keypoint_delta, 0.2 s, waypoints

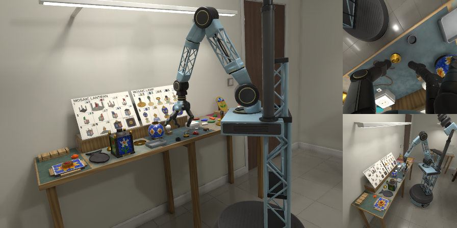R 48 401 1573, -3 100 0, -100 -3 5, 44, tips 0 -35 176, 30 125 157, 0 32 178, -30 125 157. Base. Camera 502, -2 20 98, 100 9 0

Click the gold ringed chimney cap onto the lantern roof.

R512518516505500514497500487t500500500i500499501m500499500r500501500 B500500500
